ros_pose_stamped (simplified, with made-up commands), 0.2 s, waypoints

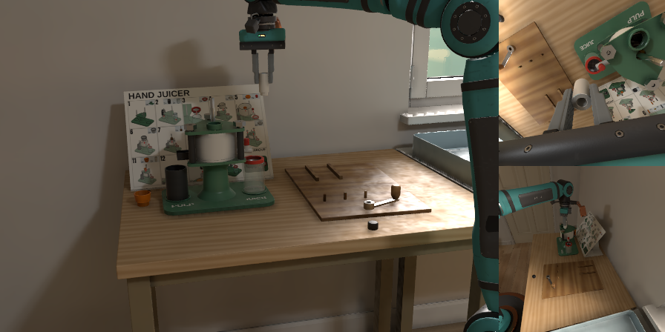R 632 312 324, 0 -1 -100, 35 94 -1, 24. Camera -672 712 505, 92 -25 -29, -27 -96 -3
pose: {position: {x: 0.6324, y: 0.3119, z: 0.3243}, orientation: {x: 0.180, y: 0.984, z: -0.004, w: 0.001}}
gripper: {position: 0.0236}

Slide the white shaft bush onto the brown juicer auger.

pose: {position: {x: 0.6553, y: 0.3763, z: 0.3497}, orientation: {x: 0.046, y: 0.999, z: -0.002, w: -0.002}}
gripper: {position: 0.0159}
